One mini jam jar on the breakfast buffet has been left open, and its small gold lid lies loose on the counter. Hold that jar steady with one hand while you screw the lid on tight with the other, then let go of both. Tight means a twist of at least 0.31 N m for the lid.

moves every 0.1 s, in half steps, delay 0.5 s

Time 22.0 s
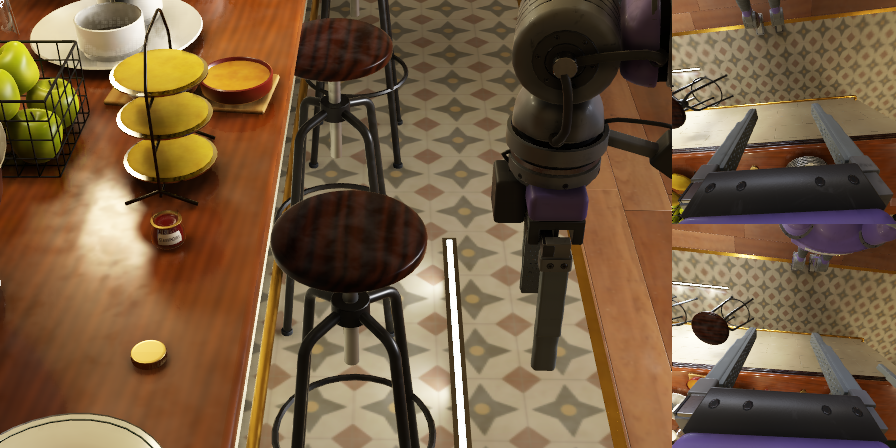C536 R567619491500600500496500400080e642615481 L536642412500600500496500400080e627617395

hold
R489506503500508504500 L492504503501492503500
R472514510500520509500 L479508509501482507500
R448528522498538517500 L459516517503464515500
R420540532494556524500 L437524525508444524500
R401550538488570532500 L422530531514432530500
R391554540481578535500 L415532537520426531500
R386556540474580536500 L412534537528422533500
R385558539468578535500 L412534537535424532500
R384558536460576533500 L414536538541426529500
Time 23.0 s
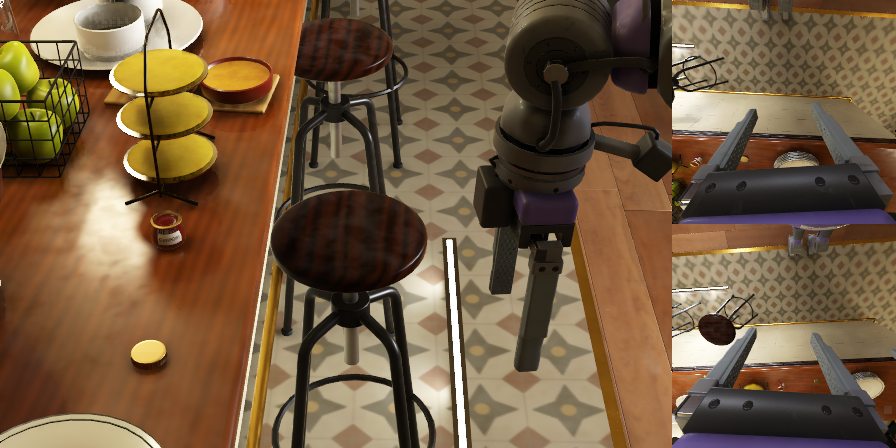C536 R559624494491600500476498403080e643615481 L530644415492600501516502401080e627617395

R383556533454572532500 L416536539548428525500
R384556531447570531500 L416536539553432524500
R383558529442568528500 L416534539559434522500
R385558525437562525500 L418534540565438518500
R385558521431558524500 L418536540569442514500
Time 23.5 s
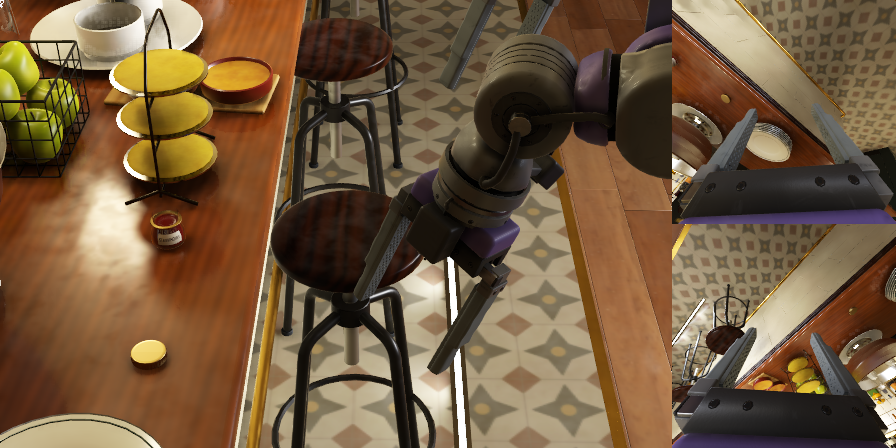C536 R529639504460592496425464444080e646615479 L507653424462592508569534437080e628616395

R383558515425554522500 L420538539574446510500
R383560511420550519500 L421538542579452508500
R388558506419544516500 L424538541580456506500
R394556500418538513500 L428536539580462502500
R404552493423528509500 L437534534573470498500
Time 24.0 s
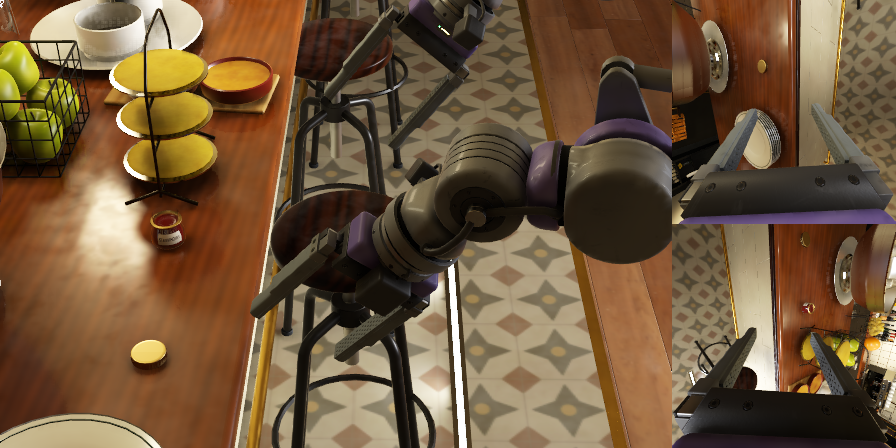C536 R499654512433573486426436521080e638616481 L485663435437575522577562512080e626617396

R419546487431522507500 L447530528565478496500
R439534486448514504500 L461524522551484498500
R462522487467508503500 L475516514535490498500
R481512492481504501500 L488508510519496499500
hold
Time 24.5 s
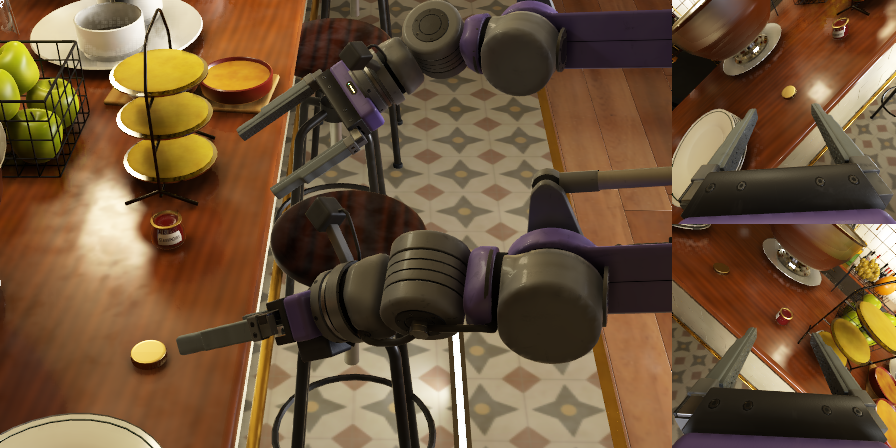C536 R470669514415546474457469585080e619620490 L465673446422550538557530577080e614620398

hold
hold
hold
hold
hold
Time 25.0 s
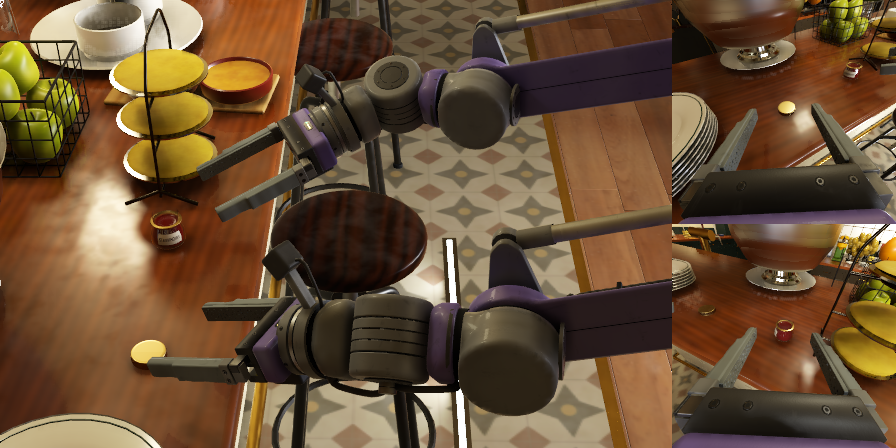C536 R457676511411533468466500594080e605626494 L457677451419537545548500588080e604624400

R488508496500500500488 L490504506500500500482
R477516492 L480510512
R467524489 L470518518
R463528489 L466522521
R461528488 L467526519
R464528488 L470526518
R467526489 L474524516
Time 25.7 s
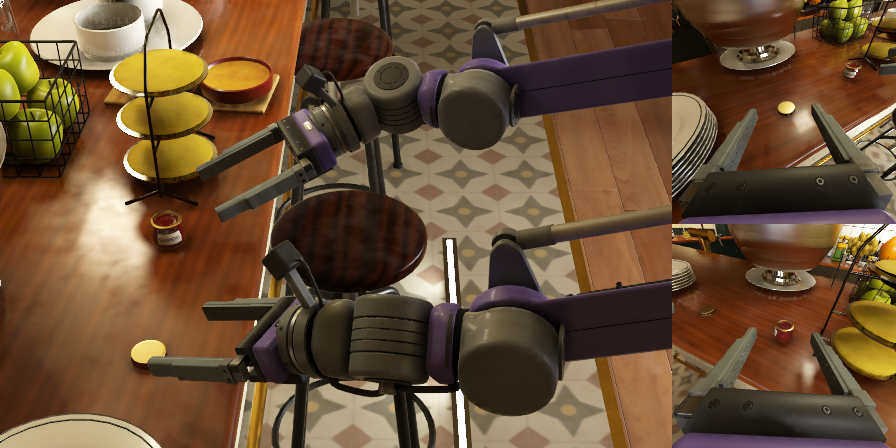C536 R457677511411533468466500594080e605627495 L456678451419537545548500588075e604625400

R472522490 L479522514
R481516492 L485516510
R488510496 L493510505
L497506501
L500502500
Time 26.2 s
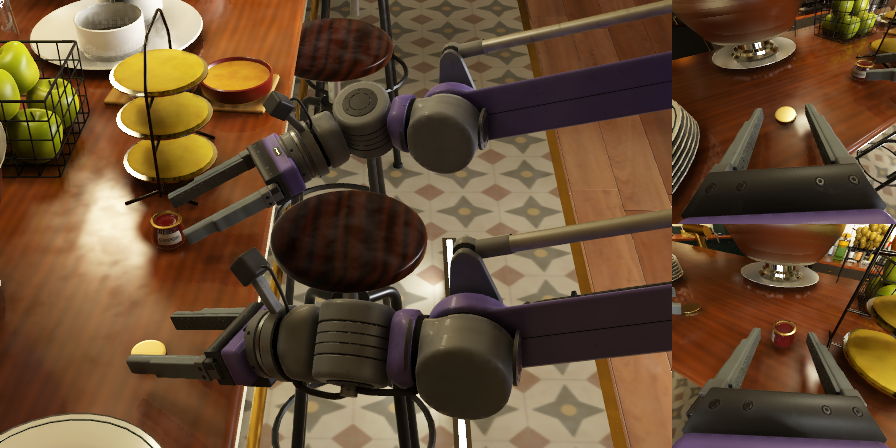C536 R447684508411533468466500594068e596632496 L448683456419537545548500588062e595630403

R500500500
hold
hold
R500500500500500500460 L500500500500500500460
R500500500500500500460 L500500500500500500460
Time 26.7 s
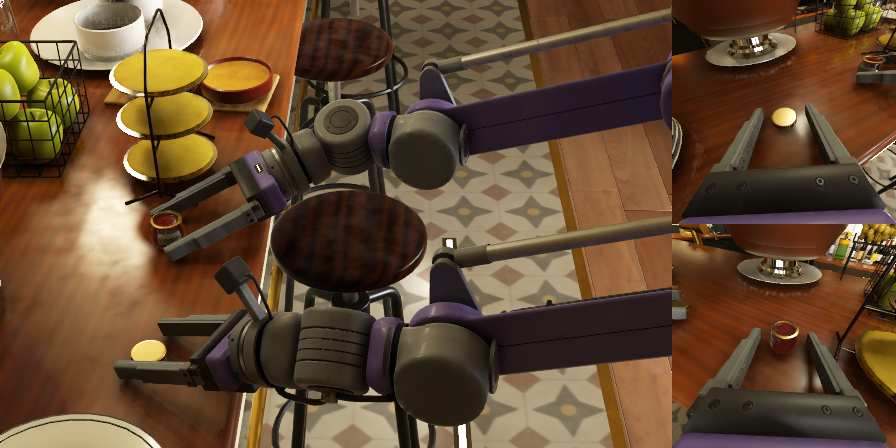C536 R443687507411533468466500594068e592636496 L445687458419537545548500588062e591633405

R500500500500500500460 L500500500500500500460
R500500500500500500460
R500500500500500500461 L500500500500500500460
L500500500500500500464
hold
